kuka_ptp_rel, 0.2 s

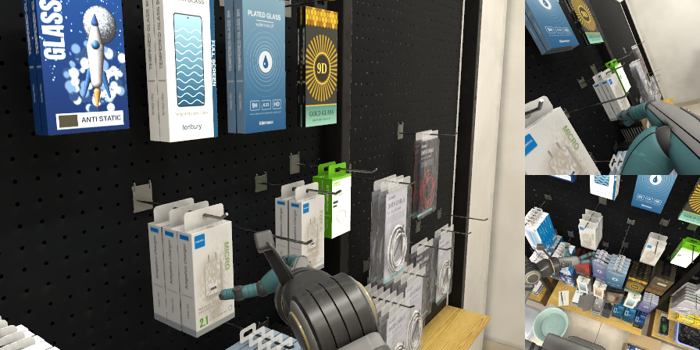R joints 90 -70 46 90 39 57 96, 492 88 1265, 95 -1 -31, 0 -100 3, 81, tips 13 -22 97, 17 100 99, 3 101 99. Torso joints 462. Camera 100 545 1510, 63 -76 -18, -77 -64 -2

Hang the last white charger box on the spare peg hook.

PTP_REL {A1 -3.64, A2 -1.80, A3 -2.41, A4 3.93, A5 -1.00, A6 0.03, A7 -0.87}
